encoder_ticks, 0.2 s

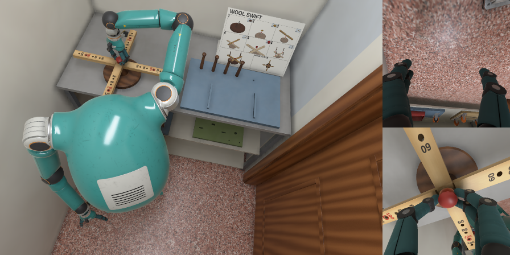R joints 132 63 -85 112 -71 84 36, 457 -100 917, 0 2 -100, -77 -64 -1, 25, tips 0 -20 145, 12 23 146, -12 21 146. L joints 23 21 -126 38 -20 -17 -131, -166 299 233, -27 -2 -96, -18 -98 7, 126, tips 0 75 145, 12 -74 147, -12 -74 147. Torso joints 354. Base. Camera -404 -72 1873, 37 -24 -90, -33 -94 11
3553,2770,1079,3322,1242,3006,2459,25,0,-20,145,12,23,146,-12,21,146,2312,2285,613,2479,1821,1860,553,126,0,75,145,12,-74,147,-12,-74,147,354,0,0,2048

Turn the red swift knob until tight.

3578,2777,1044,3324,1253,2980,2744,10,0,4,134,12,3,139,-12,2,139,2312,2285,613,2480,1821,1859,553,126,0,75,145,12,-74,147,-12,-74,147,353,0,0,2048
